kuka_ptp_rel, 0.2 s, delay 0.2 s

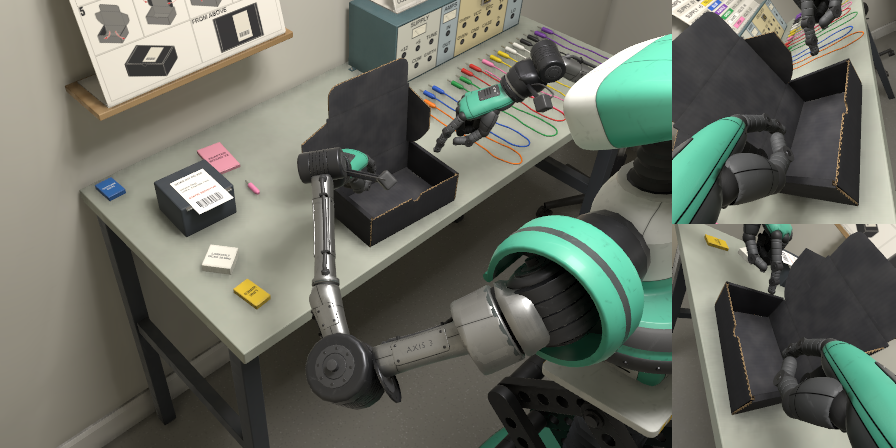R joints 47 57 -30 128 71 -74 8, 455 -139 981, 6 6 -100, 71 70 9, 0, tips 33 78 94, 29 110 121, 5 40 64, -10 37 59, -22 37 54. L joints 53 46 -36 108 81 -70 -20, 517 112 963, 8 -16 -98, -46 87 -18, 0, tips 32 -78 94, 29 -110 121, 5 -40 64, -10 -38 59, -22 -37 55. Torso joints 230. Base. Camera -211 848 1862, 53 -50 -68, -69 -73 0

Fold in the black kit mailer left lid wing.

R: PTP_REL {A1 0.08, A2 -0.11, A3 -0.08, A4 -0.05, A5 -0.07, A6 -0.07, A7 0.03}
L: PTP_REL {A1 2.54, A2 -2.42, A3 1.88, A4 -12.55, A5 5.98, A6 -4.69, A7 -13.29}
